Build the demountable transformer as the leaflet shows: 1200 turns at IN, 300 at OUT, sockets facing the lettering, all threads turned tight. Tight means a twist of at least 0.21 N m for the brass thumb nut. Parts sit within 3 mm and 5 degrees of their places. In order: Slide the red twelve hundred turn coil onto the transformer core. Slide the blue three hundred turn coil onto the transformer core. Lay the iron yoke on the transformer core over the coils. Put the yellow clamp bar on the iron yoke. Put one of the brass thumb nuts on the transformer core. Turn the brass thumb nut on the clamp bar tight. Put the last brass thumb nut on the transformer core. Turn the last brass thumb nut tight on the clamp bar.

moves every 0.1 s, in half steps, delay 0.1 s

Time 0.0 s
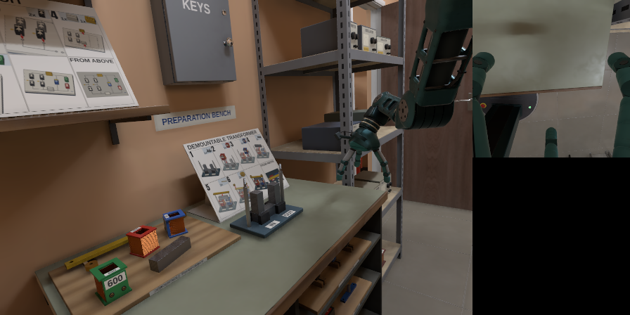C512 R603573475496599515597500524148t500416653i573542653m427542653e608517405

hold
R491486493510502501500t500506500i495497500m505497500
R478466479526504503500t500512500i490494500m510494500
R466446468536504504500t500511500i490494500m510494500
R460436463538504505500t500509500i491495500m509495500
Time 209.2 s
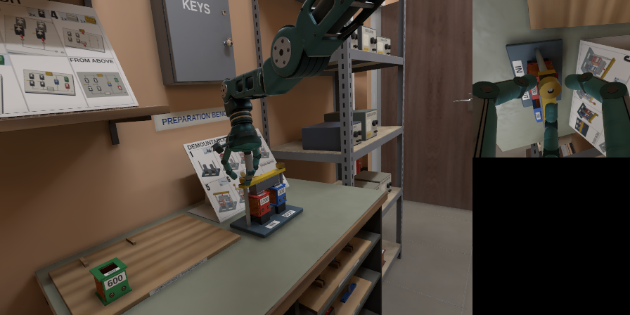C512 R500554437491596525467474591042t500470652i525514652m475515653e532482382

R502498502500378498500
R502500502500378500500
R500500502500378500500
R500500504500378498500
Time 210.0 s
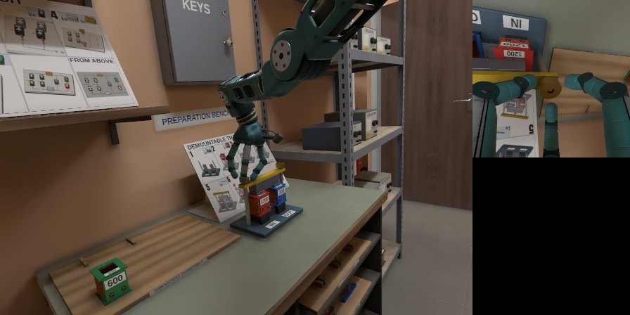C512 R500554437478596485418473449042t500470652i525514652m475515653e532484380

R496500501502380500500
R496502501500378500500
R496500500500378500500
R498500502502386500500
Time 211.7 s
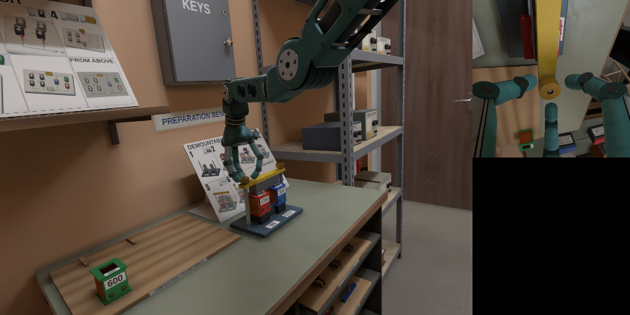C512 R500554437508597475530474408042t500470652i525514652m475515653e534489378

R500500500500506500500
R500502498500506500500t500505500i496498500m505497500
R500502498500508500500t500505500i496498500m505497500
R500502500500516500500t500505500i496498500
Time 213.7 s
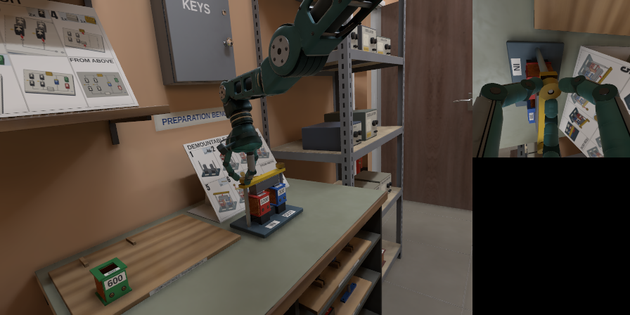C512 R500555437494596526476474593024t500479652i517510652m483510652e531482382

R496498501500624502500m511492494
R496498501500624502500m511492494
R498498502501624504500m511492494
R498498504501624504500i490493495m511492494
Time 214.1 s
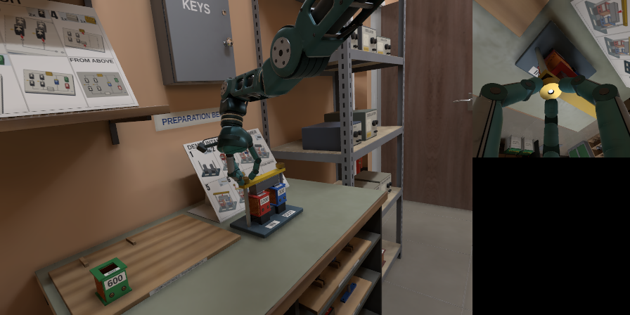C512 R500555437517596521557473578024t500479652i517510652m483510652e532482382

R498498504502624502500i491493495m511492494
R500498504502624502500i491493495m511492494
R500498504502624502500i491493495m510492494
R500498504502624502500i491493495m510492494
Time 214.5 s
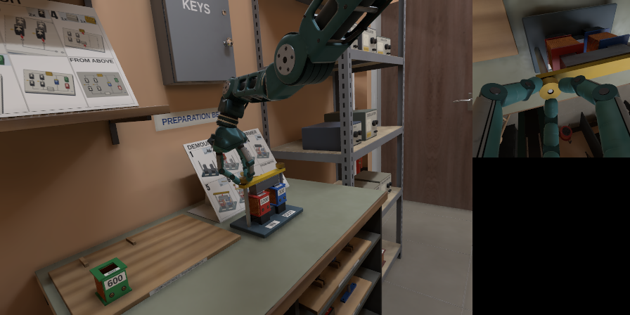C512 R500555437527596500596473504024t500478653i517510652m483510652e534486380

R501498504502622500500i491493495m510491494
R501498504504614500500i492493496m510491495
R500498504504574500500i492493496m510491495
Ri492493496m510491494
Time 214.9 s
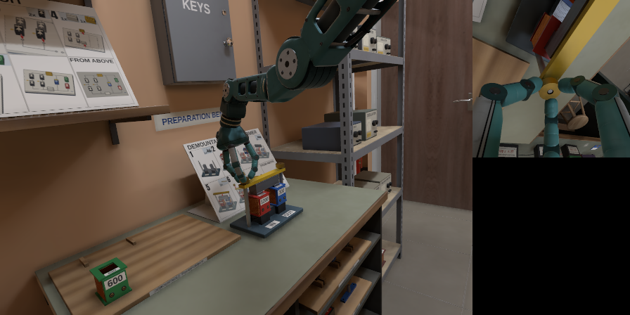C512 R500555437518596481568473432024t500478653i517510651m483510652e534488379

R500498502502504500500t500512495i492493496m510491494
Ri492493496m510490494
Rt500509497i494495497m508493496
R500498502502498500500t500503499i498498499m503497499
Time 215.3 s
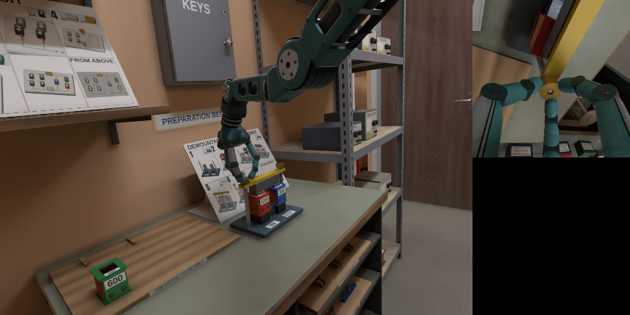C512 R500555437517597480564474428024t500478652i517510652m483510652e534488378

R500496502502494500500t500499500i501500500m499500500
R500496500502490502500t500498500
R500498500501480504500t500498500i502501500m499501500
R500502498505446509500t500497500i502501500m498501500
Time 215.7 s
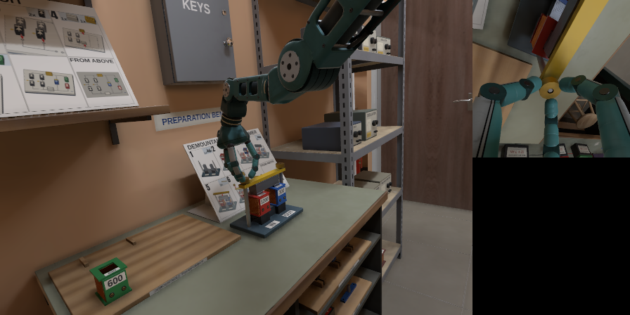C512 R500554437517597483569476431027t500477653i518510652m481511653e534489378

R500506496508410515500t500495500i505503500m494504500
R503506494507392521500i506503500m493504499
R504506497503390523500m495503499
R504504500500400520500
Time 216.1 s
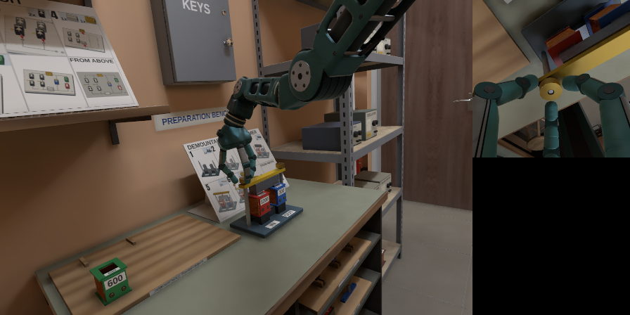C512 R500555437512599498598487486038t500472653i523513652m476514652e539494376

R502502502496414518500i502501500
R502500502496428516500
R500500500497458510500t500499500
hold
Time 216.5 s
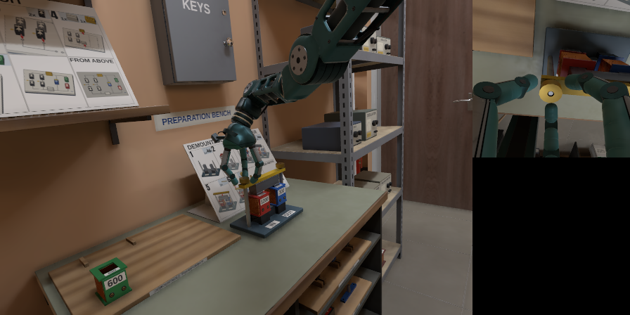C512 R500556437500600500590499543041t500471653i525514652m475515652e541486383

R500498498500498500500
hold
hold
Rt500504500i498499501m502499501
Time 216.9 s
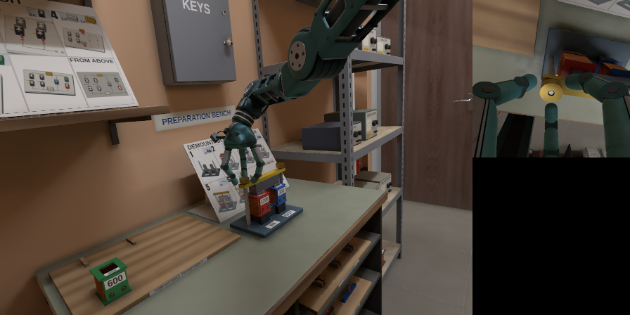C512 R500556437500600500589500545042t500471653i525515652m475515652e541484385

R500500502498502500500t500506500i497498501m503498501
Ri496498500m504498500
R500500500500504500500t500506500i495497500m505497500
Rt500506500i495497500m505497500
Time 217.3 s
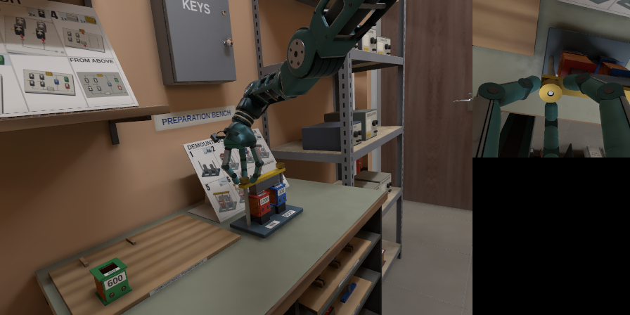C512 R500556437500600499590500544034t500476653i522513653m477513653e540483386

R500500498500504500500t500503500i495497500m505497500
R500500500500508500500t500500499i495497500m505497500
R502500500500518500500i499499500m505497500
R502502500500548500500t500508497i493496496m507496496
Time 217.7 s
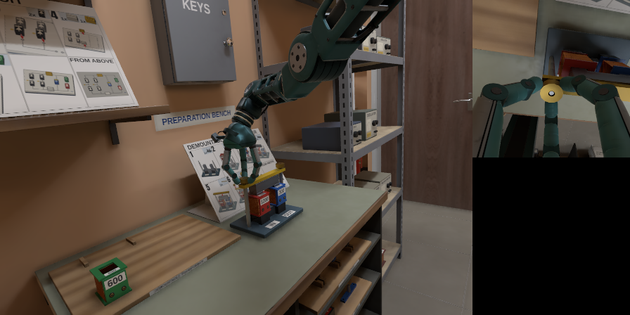C512 R500556437500600500592500540026t500478653i518511653m482511653e541485384

R500502500500578500500t500519493i481489489m519489489
R500502500500600498500t500527486i471483480m528484479
R500500498500612498500t500528485i470482478m530482478
R500500498502618500500i471483479
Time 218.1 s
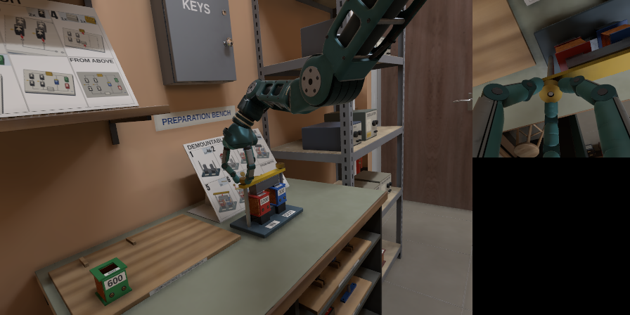C512 R500556437501600499598499482022t500480652i516509652m483510652e544497375

R500500498502616500500i471483479m530482478
R500498498502590500500t500526486m530482478
R500498500502546500500m530482478
hold
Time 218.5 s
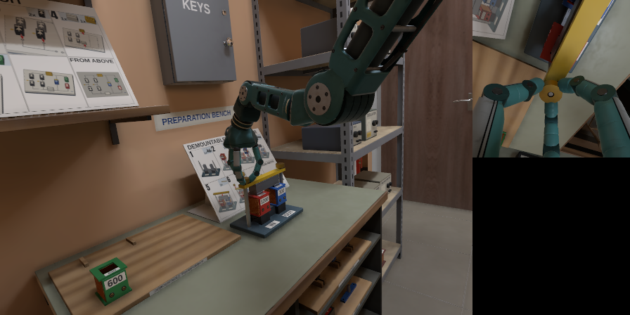C512 R500556437499600500563500422022t500481652i516509652m483510652e543504366

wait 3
R498498500
hold
hold
R498498500500498500500t500514494i484491491m517490491
R498498500500494500500t500499500i499500500m501500500
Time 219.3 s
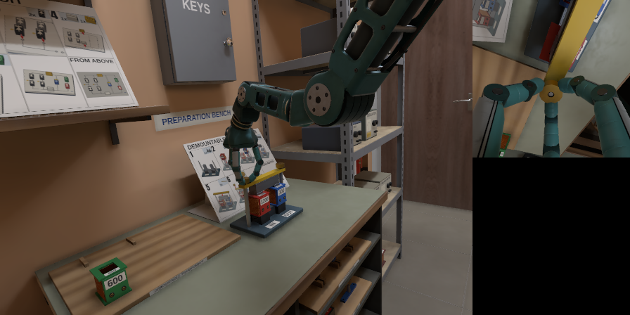C512 R500556437500600500562500421022t500481652i516509652m483510652e543505365

R498498500500490500500i501500500m499500500
R498498500500480500500t500499500i501501500m499501500
R500500500500444498500t500499499i501501499m499501499
R500500498498406498500t500498499i501501499m498501499
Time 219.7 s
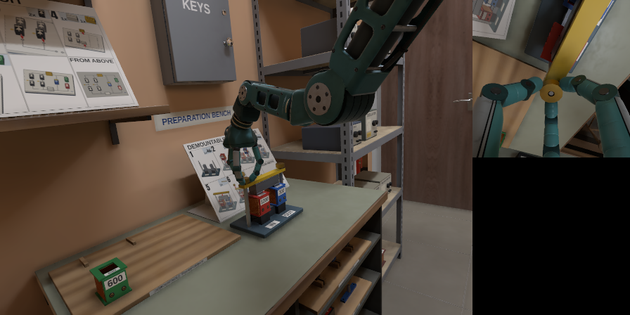C512 R500556437500600500568500427027t500478653i519511653m481511653e543504366

R500500500498386500500t500498499
R502500502500384502500i501501500
R500500502500398502500
R500500500498412502500
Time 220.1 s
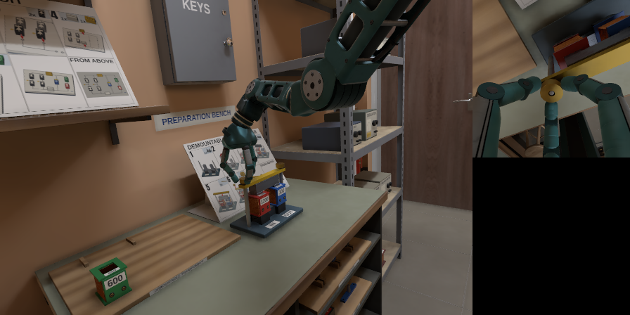C512 R500556437501600500600499492030t500476652i520512652m479512652e543497375

R500498500498424502500
R500498500500452502500
R500498500500480500500
hold
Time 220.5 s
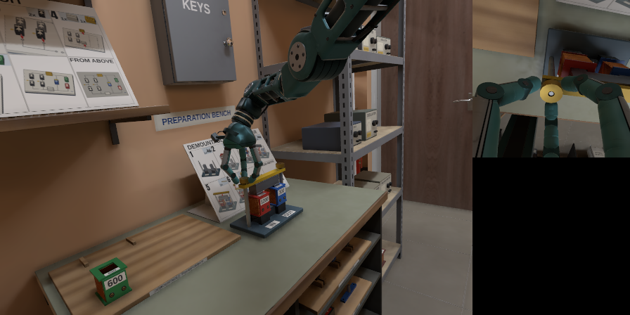C512 R500556437500600500590500544031t500476652i520512652m479512652e541484385

hold
hold
hold
R500502500
hold
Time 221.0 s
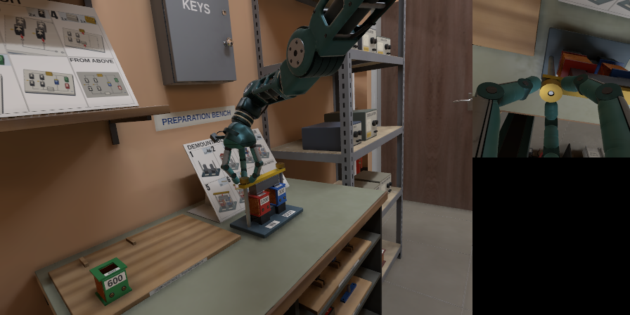C512 R500556437500600500589500546031t500476652i520512652m479512652e540483386

hold
R500500500
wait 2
R498500500500502500500t500504500i496498500m503498500
R498500500500504500500
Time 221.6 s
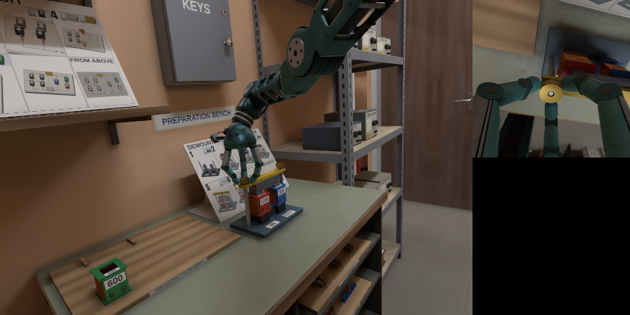C512 R500556437500600500589500545031t500476652i520512652m479512652e540483386

R500500500500506500500m503498500
R500500498500506500500t500504501i501500500m499500500
R500500498500508500500t500504498i493496497m507496497
R500500498500516500500t500513493i481489489m519489490
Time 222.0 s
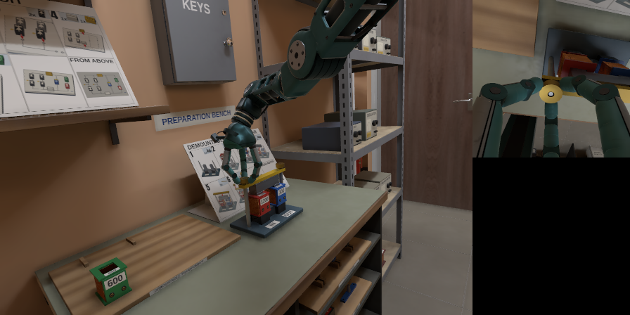C512 R500556437500600500591500542027t500479652i519511653m480511653e541484385

R502502500500546500500t500521488i470483480m529483481
R500500500500580500500t500523487i469482478m530483479
R500498500500602500500i471483480
R500500498502612500500
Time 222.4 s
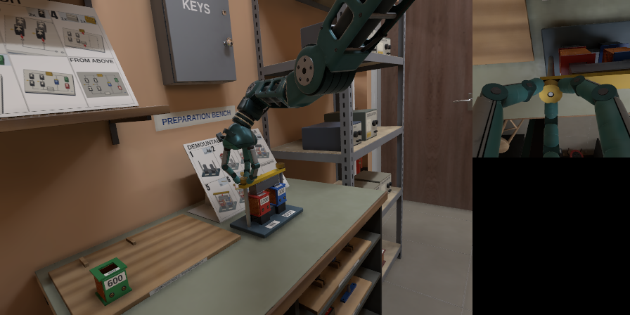C512 R500556437500600499599500511022t500481651i516509651m483510652e543493378

R498500498502616500500m529484480
R498498498502616500500
R498498500502590500500
R498498500502548500500
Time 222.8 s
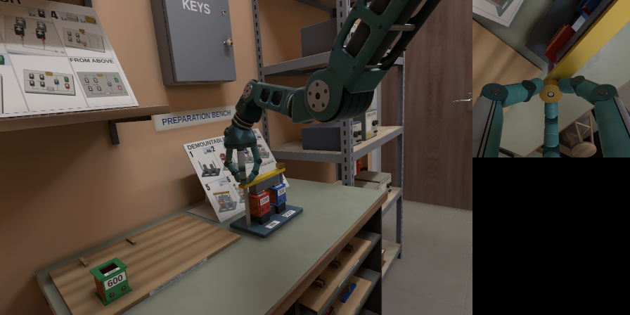C512 R500556437500600499576500436022t500481651i516509651m483510651e543504367

hold
hold
hold
R498498502500498500500t500512495i484491492m515491492
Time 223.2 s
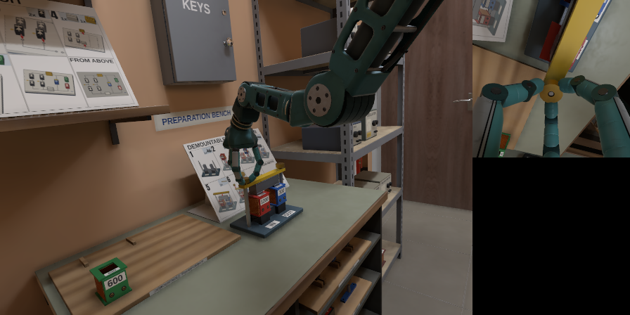C512 R500556437500600500562500421022t500481651i516510652m483510651e543505365

R498498502500496500500t500501500i499500500m501500500
R498498500500492500500t500499500i501500500m499500500
R500500500500482500500t500498500i501500500m499501500
R500500500498448498500t500498499i501500499m499501499
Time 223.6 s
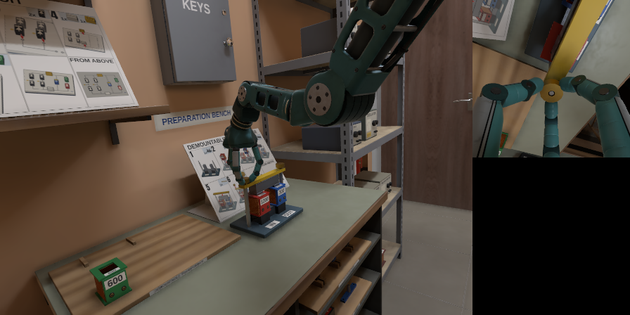C512 R500556437500600500565500424026t500480652i519511653m481511652e543505365

R500500500498410498500t500497499i501501499m498501499
R500500502500388500500m498501500
R502500502500384502500
R500500502500398502500t500499501i502501500
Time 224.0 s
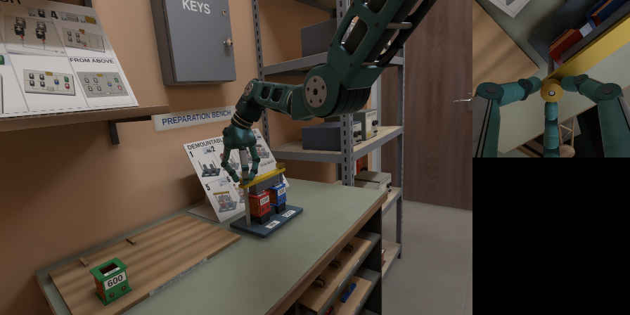C512 R500556437501600500595499470030t500476651i520512652m480512651e544500371

R500500500498414502500t500499501m499501500
R500500500498424500500t500498501m498501501
R500498500500448500500i501501501
R500498500500476502500
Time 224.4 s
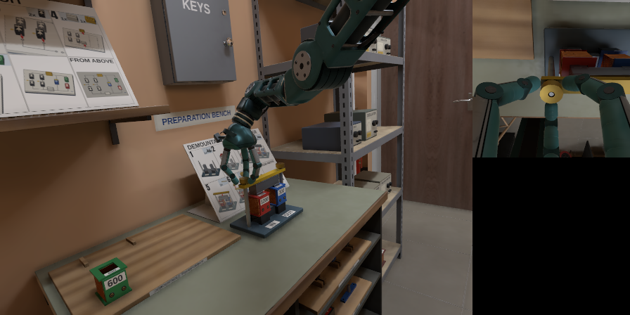C512 R500556437501600500593500536033t500475652i522513652m478512652e541487383

hold
hold
R500500500500504498500i499499500m501499500
R500500500t500504501i495497500m505497500
